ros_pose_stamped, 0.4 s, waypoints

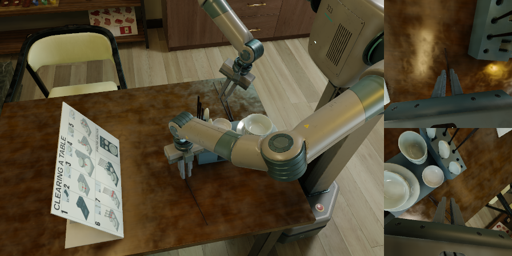R 433 -128 144, 25 -16 -96, 64 -71 29, 14. L 663 137 50, -1 9 -100, -99 -16 0, 14. Base. Camera 809 712 1039, -18 -61 -77, -97 26 2
right_pose: {position: {x: 0.4331, y: -0.1277, z: 0.1442}, orientation: {x: 0.922, y: 0.359, z: 0.086, w: 0.122}}
right_gripper: {position: 0.0138}
left_pose: {position: {x: 0.6628, y: 0.1373, z: 0.0495}, orientation: {x: -0.761, y: 0.648, z: 0.033, w: 0.029}}
left_gripper: {position: 0.0136}
base: {forward: 0.0000, left: 0.0000, turn_left: 0.000}

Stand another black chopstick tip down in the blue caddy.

right_pose: {position: {x: 0.3971, y: -0.1829, z: 0.1072}, orientation: {x: 0.834, y: 0.522, z: -0.076, w: 0.163}}
left_pose: {position: {x: 0.6629, y: 0.1373, z: 0.0495}, orientation: {x: -0.761, y: 0.648, z: 0.033, w: 0.029}}
base: {forward: 0.0001, left: 0.0001, turn_left: 0.000}
